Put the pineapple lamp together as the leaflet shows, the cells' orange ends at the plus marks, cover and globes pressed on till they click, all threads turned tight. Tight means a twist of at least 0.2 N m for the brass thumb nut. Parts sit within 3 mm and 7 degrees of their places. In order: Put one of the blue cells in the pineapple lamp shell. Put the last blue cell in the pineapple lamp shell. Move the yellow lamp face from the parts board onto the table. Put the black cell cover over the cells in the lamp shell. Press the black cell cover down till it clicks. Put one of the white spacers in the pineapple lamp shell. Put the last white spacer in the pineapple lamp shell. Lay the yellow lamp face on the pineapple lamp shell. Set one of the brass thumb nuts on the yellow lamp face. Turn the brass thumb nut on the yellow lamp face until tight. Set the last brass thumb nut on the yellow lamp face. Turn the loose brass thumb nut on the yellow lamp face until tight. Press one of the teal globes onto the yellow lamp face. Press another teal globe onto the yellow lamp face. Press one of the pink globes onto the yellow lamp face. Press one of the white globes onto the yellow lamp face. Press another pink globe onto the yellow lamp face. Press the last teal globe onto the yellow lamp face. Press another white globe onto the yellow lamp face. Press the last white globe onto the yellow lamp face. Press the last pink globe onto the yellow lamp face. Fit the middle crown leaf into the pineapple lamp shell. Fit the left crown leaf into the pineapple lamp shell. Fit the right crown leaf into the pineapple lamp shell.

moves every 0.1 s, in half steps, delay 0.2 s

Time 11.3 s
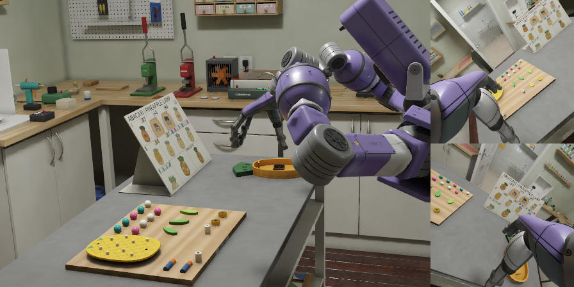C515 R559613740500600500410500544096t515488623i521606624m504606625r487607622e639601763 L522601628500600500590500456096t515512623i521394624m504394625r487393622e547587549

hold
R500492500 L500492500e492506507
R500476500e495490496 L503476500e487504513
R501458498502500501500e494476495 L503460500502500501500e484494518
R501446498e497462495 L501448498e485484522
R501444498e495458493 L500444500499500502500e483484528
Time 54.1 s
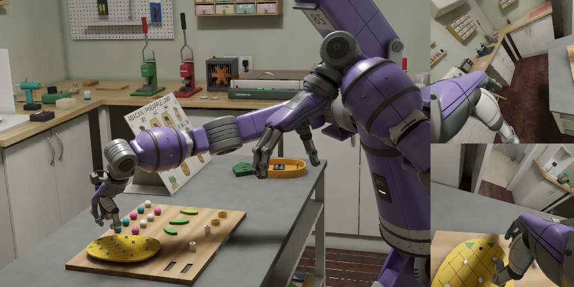C515 R421661645511599487437517576030t516516607i516578608m506543574r490540566e499606668 L528586531500600500593500537096t515512623i521394624m504394625r487393622e593584499

hold
hold
R502514501
R503528500501500498500
R503536500
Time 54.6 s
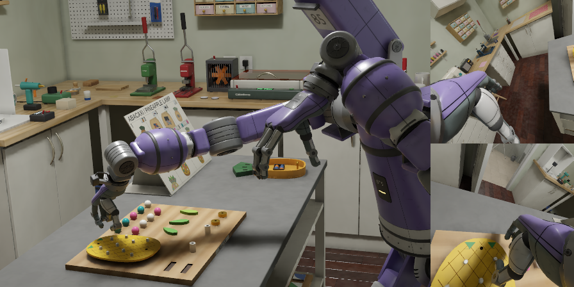C515 R421662646510599487437517576030t516516607i516578608m506543574r490540566e499606668 L528586531500600500593500537096t515512623i521394624m504394625r487393622e593584499

R500532500
R500520500
hold
hold
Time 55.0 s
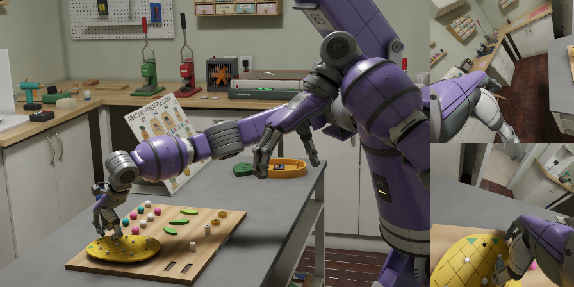C515 R422668646511599488437517576030t516516607i516578608m506543574r490540566e500609666 L528586531500600500593500537096t515512623i521394624m504394625r487393622e593584499

hold
Rt500504499i500495500
hold
Rt501505500i501495500
Rt501504500i501495500
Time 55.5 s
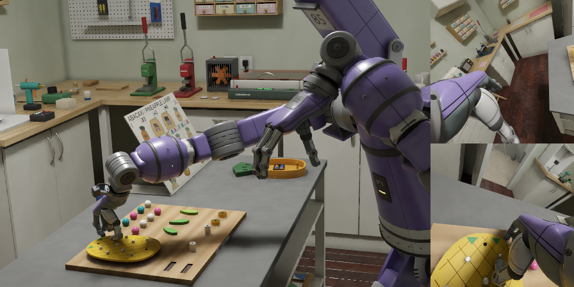C515 R422669646511599488437517576027t516518607i516576608m506543574r490540566e500609666 L528586531500600500593500537096t515512623i521394624m504394625r487393622e593584499

Ri501495500
Rt500498500i500499500
Rt500503499i500496498m500500499r500500499
Rt500508497i501492496m500500497r500500497
Rt501511497i502489496
Rm500500497r500500497
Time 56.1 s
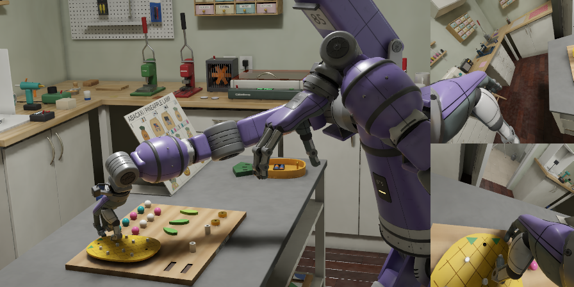C515 R422668646511599488437517576022t517520607i517571608m506543574r490540566e500609666 L528586531500600500593500537096t515512623i521394624m504394625r487393622e593584499

Rt501512497i502487496m500500497r500500497
Rm500500497
Ri502487495m500500497r500500497
Rm500500497
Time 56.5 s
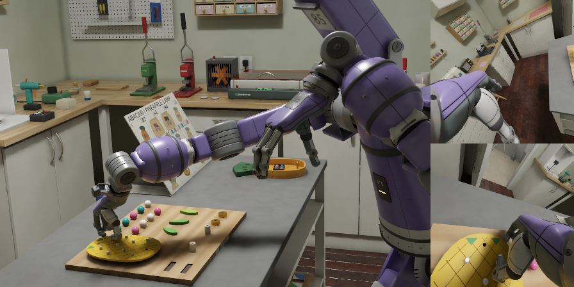C515 R422668646511599488437517576021t516521607i517571608m506543570r490541562e500609666 L528586531500600500593500537096t515512623i521394624m504394625r487393622e593584499

Rm500500497r500501497
hold
Rm500501498r500501498e502510497
Re506520492
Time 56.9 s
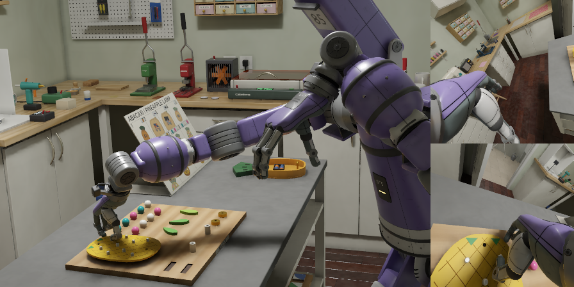C515 R422668646511599488437517576021t516521607i517571608m506544566r490541558e500609666 L528586531500600500593500537096t515512623i521394624m504394625r487393622e593584499

Re507524488
Rm500501499r499501499e508522486
Re508520483
Re509518482
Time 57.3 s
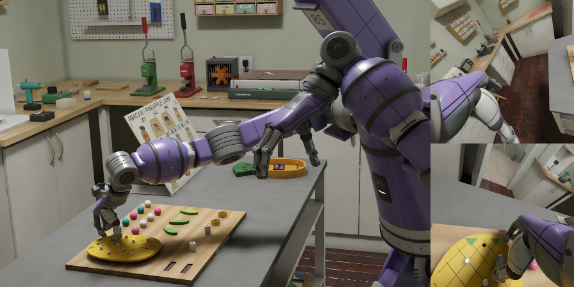C515 R422668646511599488437517576021t516521607i517570608m506544564r490542556e501612665 L528586531500600500593500537096t515512623i521394624m504394625r487393622e593584499

Re508518481
Re508516481
hold
hold
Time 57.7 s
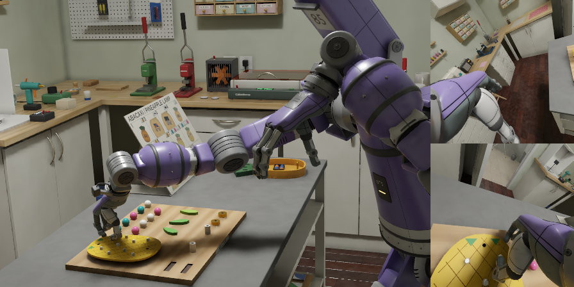C515 R422668646511599487437517576021t516521607i517570608m506545563r489543556e503615662 L528586531500600500593500537096t515512623i521394624m504394625r487393622e593584499

hold
R500482500
R502462504
R512448517
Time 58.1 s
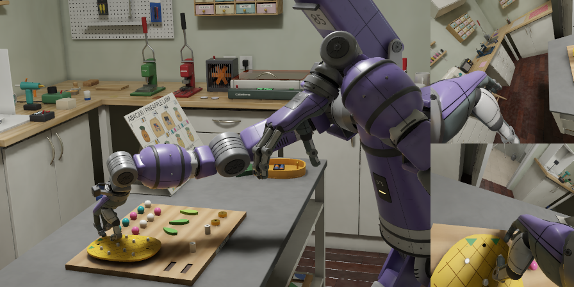C515 R422668646511599488437517576021t516521607i517570608m506545563r489543556e503617660 L528586531500600500593500537096t515512623i521394624m504394625r487393622e593584499

R528450535
R549462564498498499500
R566476588498496499500
R578490602498494499500
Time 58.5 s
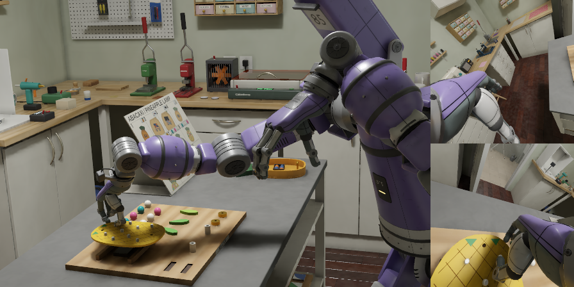C515 R426659650510599488437516576021t516521607i517570608m506545563r489543556e504619666 L528586531500600500593500537096t515512623i521394624m504394625r487393622e593584499

R585494608
R585496608500496497500
R584498607500494497500
R587500609498494496500
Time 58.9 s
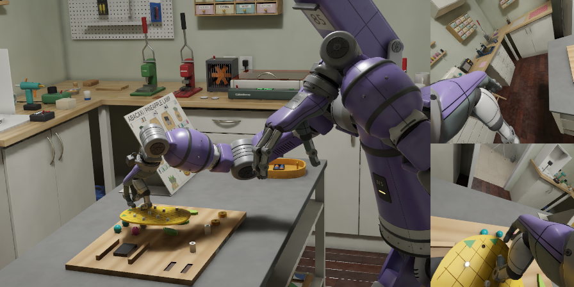C515 R442656671510599487434516574021t516521607i517569608m506545563r489543556e515629689 L528586531500600500593500537096t515512623i521394624m504394625r487393622e593584499

R585500608498494496500
R585500608
R584500610500496497500
R584500607500494497500e604500562
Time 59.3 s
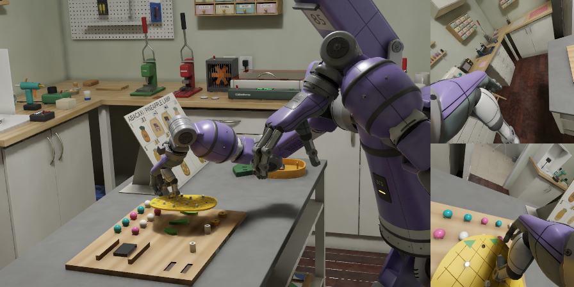C515 R457656690512598487432517571021t516521607i517569608m506545563r489543556e531632710 L528586531500600500593500537096t515512623i521394624m504394625r487393622e593584499

R584500607500494497500
R584500607500496497500
R583500608500496497500
R584502607500496497500
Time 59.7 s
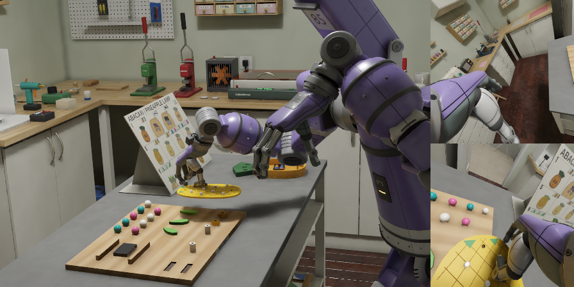C515 R477656714513598487429518568021t516521607i517569608m506545563r489543556e553632724 L528586531500600500593500537096t515512623i521394624m504394625r487393622e594584499

R584506607501496498500
R578512598501496498500
R572522590501496498500
R555538572498496499500t502513495i502489496
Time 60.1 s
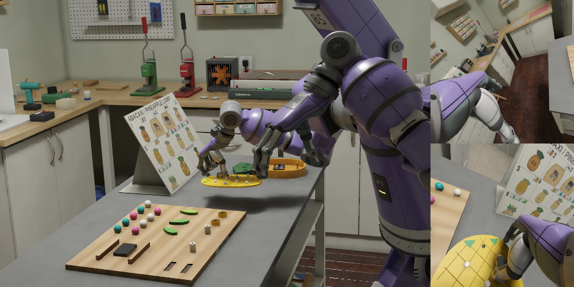C515 R494657736513598488427518566021t516521607i517569608m506545563r489543556e572634726 L528586531500600500593500537096t515512623i521394624m504394625r487393622e593584499

R542552553
R524556531
R510548513
R502530501503500500500
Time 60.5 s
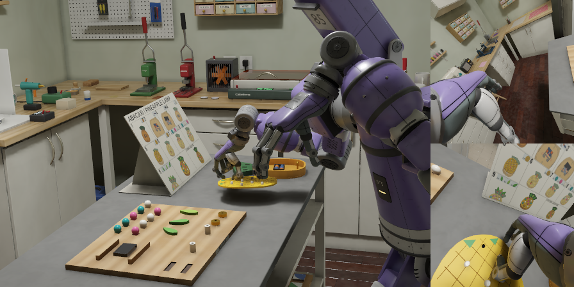C515 R505665749514598487426520564020t516522607i517570608m506545563r489543556e584636723 L528586531500600500593500537096t515512623i521394624m504394625r487393622e593584499

hold
hold
R500500500
hold
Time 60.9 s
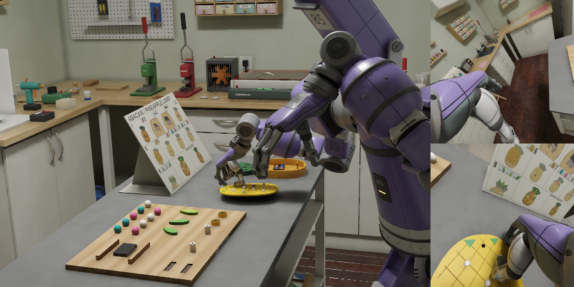C515 R505670750514598488426519564020t516522607i517570608m506545563r489543556e587637721 L528586531500600500593500537096t515512623i521394624m504394625r487393622e593584499

R502504501506508499500
R503508502516516500500
R502510501516518500500
R500510500
R500510500503502500500
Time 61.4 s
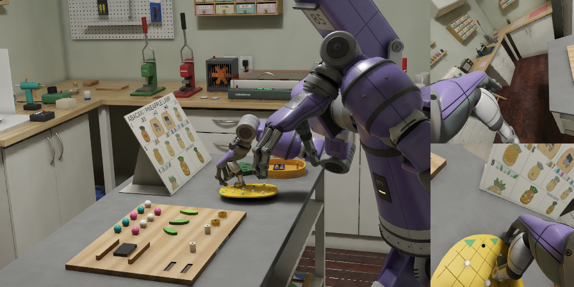C515 R505671750514599492429515569020t516522607i517570608m506545563r489543556e587638720 L528586531500600500593500537096t515512623i521394624m504394625r487393622e593584499

R500510500
R500510500
R500508500
R500508500
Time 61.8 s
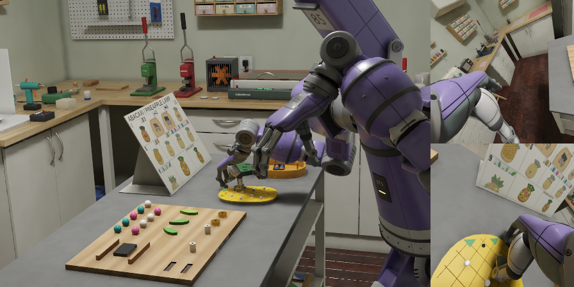C515 R505673751513599495432513572020t516522607i517570608m506545563r489543556e587639719 L528586531500600500593500537096t515512623i521394624m504394625r487393622e593584499

R500508500
R500508500
R500500500
hold
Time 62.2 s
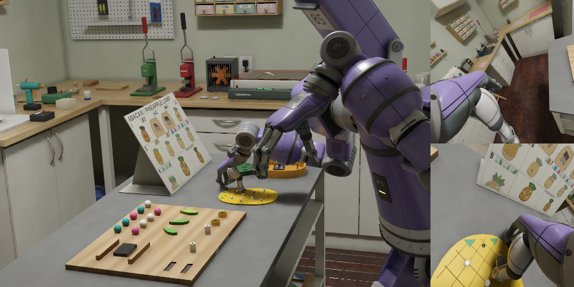C515 R505675751513599496432512572020t516522607i517570608m506545563r489543556e587640719 L528586531500600500593500537096t515512623i521394624m504394625r487393622e593584499

hold
hold
hold
hold
Rt501508497i501492497
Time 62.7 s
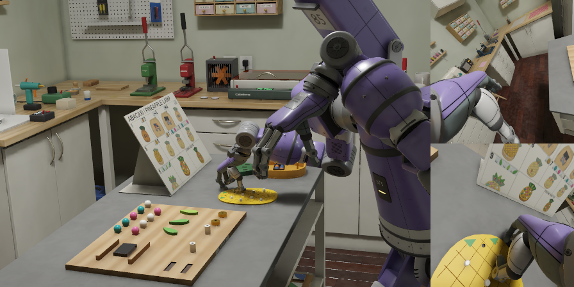C515 R505675751513599496432512572020t516522607i517570608m506545563r489543556e587640719 L528586531500600500593500537096t515512623i521394624m504394625r487393622e593584499

Rt500502499i500497499
Rt500499500i500501500
Rt500498500i500502500
Rt500497500i500502500
Rt500497500i500503500
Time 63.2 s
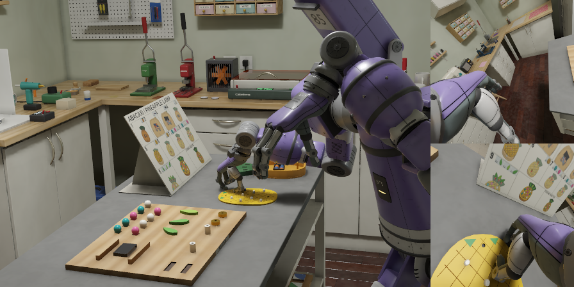C515 R505675751514599496432513572021t516521607i517570608m506545563r489543556e587640719 L528586531500600500593500537096t515512623i521394624m504394625r487393622e593584499

Rt499494501i499507499m500499504r500499504
Rt499496500m500500506r500499505
Rm500500506r500499506
Rm500500506r501499505
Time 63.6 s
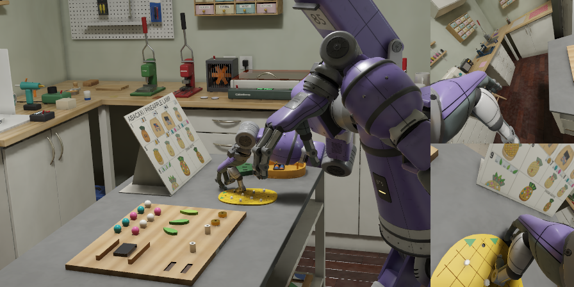C515 R505675751514599495432513572029t516516608i516576608m506545565r489542558e587640719 L528586531500600500593500537096t515512623i521394624m504394625r487393622e593584499

Rm500499505r501499505
hold
Rm500499502
R500496500
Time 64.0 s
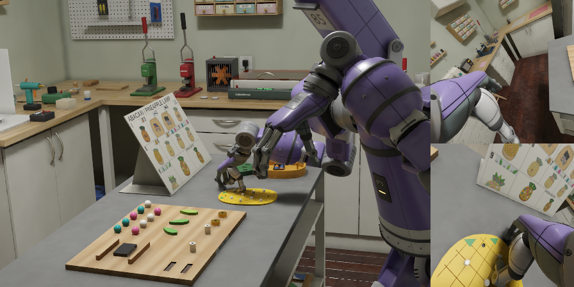C515 R505675751514599495432513572031t516515607i516578607m506544573r490541565e587640719 L528586531500600500593500537096t515512623i521394624m504394625r487393622e593584499

R500488500
R500474500
R500464500
R502458501
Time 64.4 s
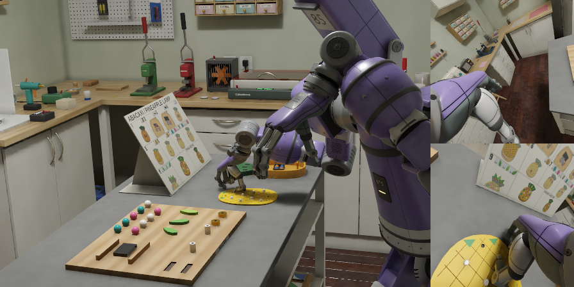C515 R505674751514599495432513572031t516515607i516578607m506543574r490541565e587639719 L528586531500600500593500537096t515512623i521394624m504394625r487393622e593584499

R502462501
R500478500
hold
R500500500
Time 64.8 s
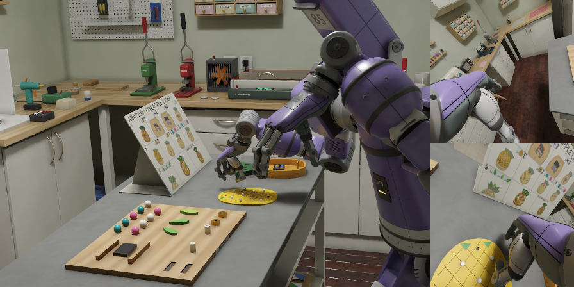C515 R506666751513599495432513572031t516515607i516579607m506543574r490541565e586638721 L528586531500600500593500537096t515512623i521394624m504394625r487393622e593584499

hold
Ri500500501
Rt501498504i499503506
Rt503491512i499512514
Rt500482516i499521515
Rt499477511i501519509
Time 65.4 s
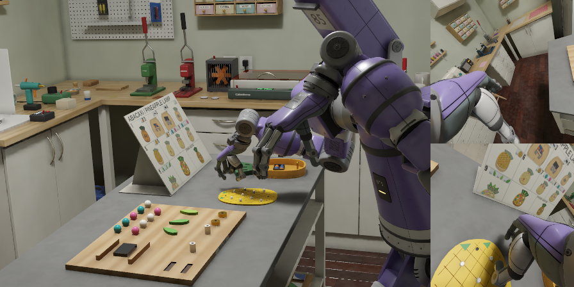C515 R506665751514599495432513572032t516515608i515580610m506543574r490541565e586637722 L528586531500600500593500537096t515512623i521394624m504394625r487393622e593584499

Rt498483503i501509502
Rt499492499i501504499
Rt499497499i500503499
hold
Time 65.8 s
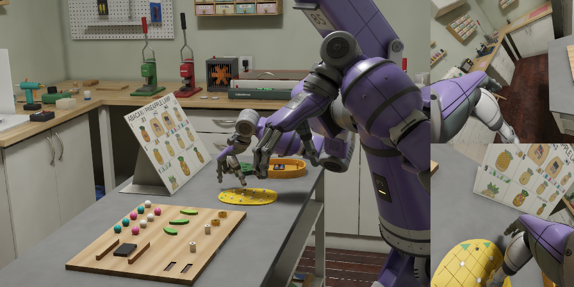C515 R506665751514599495432513572068t516490623i515603625m506543574r490541565e586637722 L528586531500600500593500537096t515512623i521394624m504394625r487393622e593584499

hold
R498480499t500508502i500491502
R497462495500498500500t500511502i500489502
R482454471500486503500t500509501i500491501
R465460442500472503500t500505500i500495500
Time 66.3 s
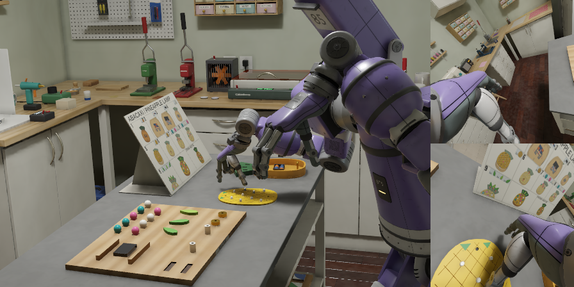C515 R505664751514599495432513572068t515490623i515603624m506543574r490541565e586637722 L528586531500600500593500537096t515512623i521394624m504394625r487393622e593584499

R447472415500456503500t500504500i500496500
R436482396500448503500t500502500i500498500
R428492385499442504500t500509501i500491501m500500498r500500499
R428496382499440504500t500502500i500498500m499500500r500500501
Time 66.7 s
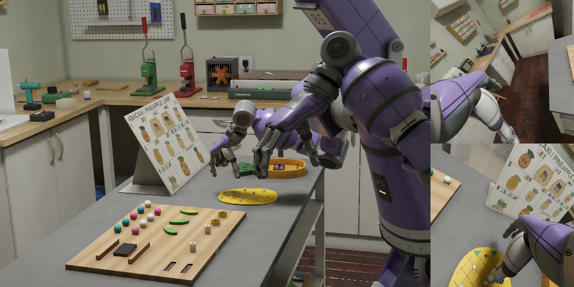C515 R501657743513599498423511563054t515499624i515593625m506543574r490541565e581635724 L528586531500600500593500537096t515512623i521394624m504394625r487393622e593584499

R426500378498438503500t500508500i500492500m500500499r500500499
R427500379496438505500t500498499i500504499m500500501r500500501
R428500382496438505500
R428500382496438505500i500505500
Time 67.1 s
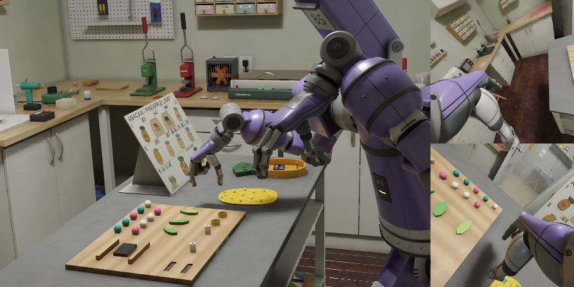C515 R486655720510599503404509526045t515505625i515588626m506543574r490541566e570632727 L528586531500600500593500537096t515512623i521394624m504394625r487393622e593584499

R426498381496438505500t500498500
R423498378493438505500
R424500379493438505500
R425500382495438503500e401496445
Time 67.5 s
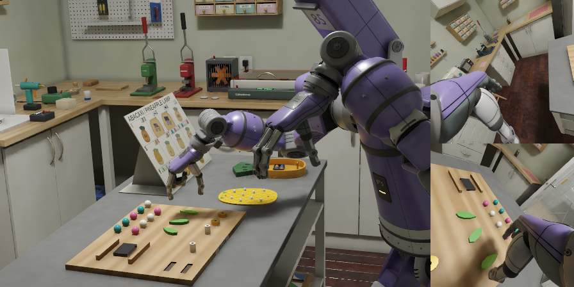C515 R469655692506600506403507477048t515503624i515591625m506543574r490541566e553626727 L528586531500600500593500537096t515512623i521394624m504394625r487393622e593584499

R425500382495438503500e399514418
R426500381493440502500
R426502381493440502500
R428502385493442502500
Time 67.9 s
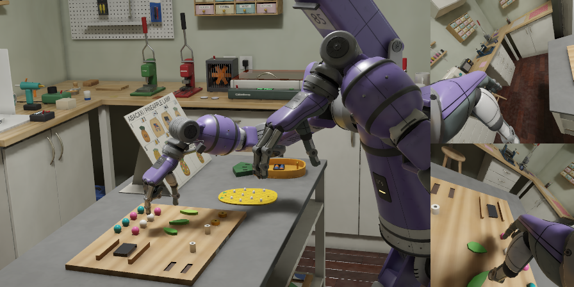C515 R453655668503600505422505438049t515503624i515591626m506543574r490541566e532624717 L528585531500600500593500537096t515512623i521394624m504394625r487393622e594583499

R431510390493444502500
R442516403496450502500
R459524429498466503500
R475528455498478503500
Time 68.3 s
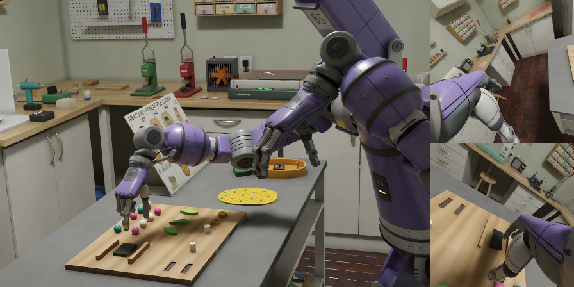C515 R438656645501600501454501411049t515503624i515591626m506543574r490541566e513623693 L528586531500600500593500537096t515512623i521394624m504394625r487393622e593583499

R488524480499490502500
hold
hold
hold
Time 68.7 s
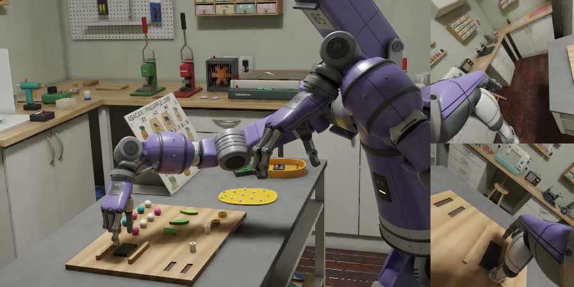C515 R432661634500600500471500404049t515503624i515591626m506543574r490541566e506619679 L528586531500600500593500537096t515512623i521394624m504394625r487393622e594583499

R504514498
R508528496502500501500
R508536496
R504534498
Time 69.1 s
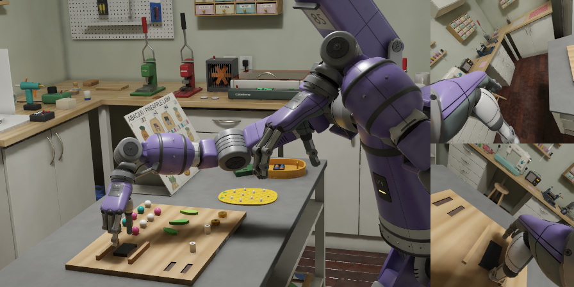C515 R432662634500600500471500404049t515503624i515591626m506543574r490541566e506619679 L528586531500600500593500537096t515512623i521394624m504394625r487393622e594583499

R500522500
hold
R500500500
hold
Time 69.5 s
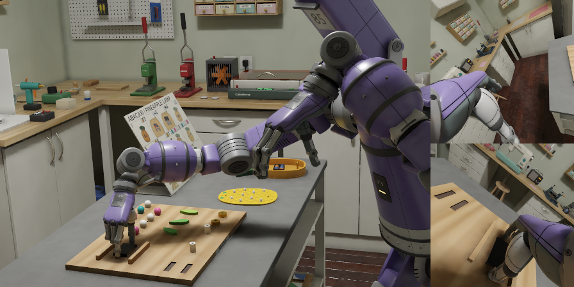C515 R433668634500600500471500404049t515503624i515591626m506543574r490541566e507622679 L528586531500600500593500537096t515512623i521394624m504394625r487393622e594583499

hold
R500502500
R500504500
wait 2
Rt500505500i500496500
hold
Rt500505500i500496500
Rt500505500i500495500
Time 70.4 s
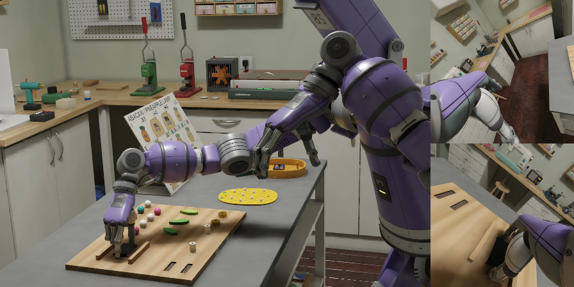C515 R433668634499600500471500404048t515504624i515591626m506543574r490541566e507622679 L528586531500600500593500537096t515512623i521394624m504394625r487393622e594583499

Rt500505500i500495500
Rt500505500i500495500
Rt500505500i500495500
Ri500495500
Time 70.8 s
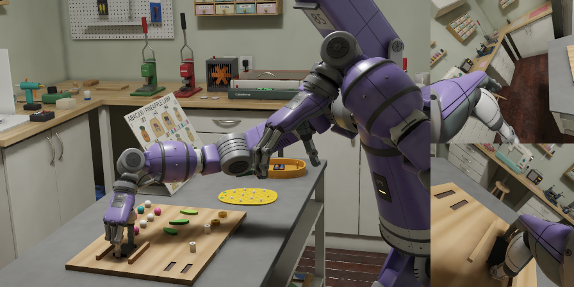C515 R433668634499600500471500404041t515509624i515587625m506543574r490541566e507622679 L528586531500600500593500537096t515512623i521394624m504394625r487393622e594583499

Rt500501500i500498500
Rt500505500i500494500m500500499r500500499
Rt501510500i501489500m500500497r500500497
hold
Rt501511500i501489500m500500497r500500497
Rm500500497r500500497
Rt500511499m500500497r500500497
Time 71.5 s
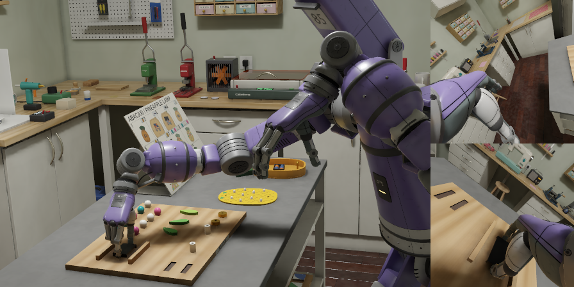C515 R433668634499600500471500404038t515511625i515584625m506543571r490541563e507622679 L528586531500600500593500537096t515512623i521394624m504394625r487393622e594583499

hold
Rm500500497r500500497
R502494501
R502474504m500500497r500501497
R508452522500510500500
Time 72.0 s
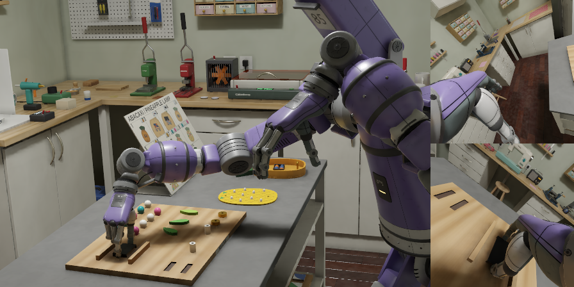C515 R433668634499600500471500404037t515511625i515584625m506543568r490541560e507622679 L528586531500600500593500537096t515512623i521394624m504394625r487393622e594583499

R522442550500524500500m500501498
R538452581500538500500m500501498r499501499
R548468604498548499500
R554484619498554499500
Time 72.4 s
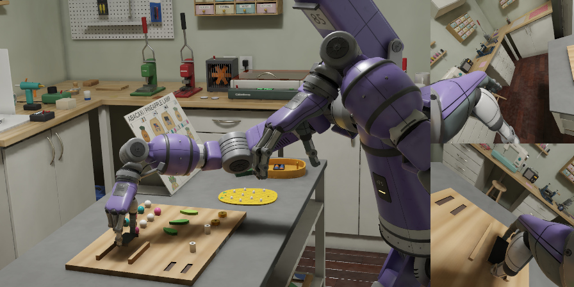C515 R434662637499600500466500406037t515511624i515584625m506544565r490542557e510623686 L528586531500600500593500537096t515512623i521394624m504394625r487393622e594583499

R557496624498556499500
R559500625498558499500
R559500623500556497500
R557500624500558497500e596478581
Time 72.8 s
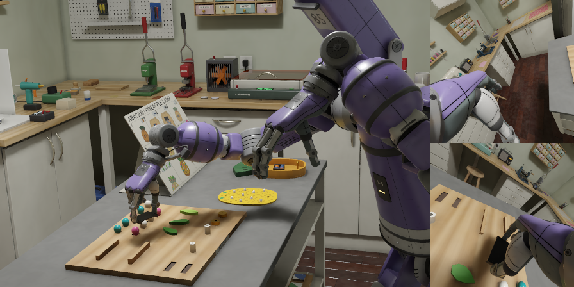C515 R445656658499600500436500423038t515511624i515584625m506544563r489542556e526625711 L528586531500600500593500537096t515512623i521394624m504394625r487393622e594583499

R557502621500556497500e596496556
R560504624501558498500e600514535
R561502622501558498500e596528517
R566504623501560498500
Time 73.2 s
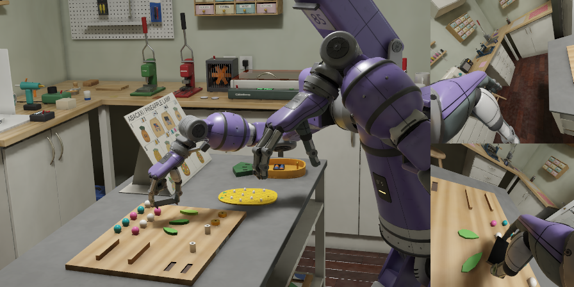C515 R458656687500600499409499459038t515511624i515584625m506544563r489542556e546622728 L528586531500600500593500537096t515512623i521394624m504394625r487393622e594584499

R570506624500562497500
R573504621500560497500
R577506619501560496500
R581506617502560497500
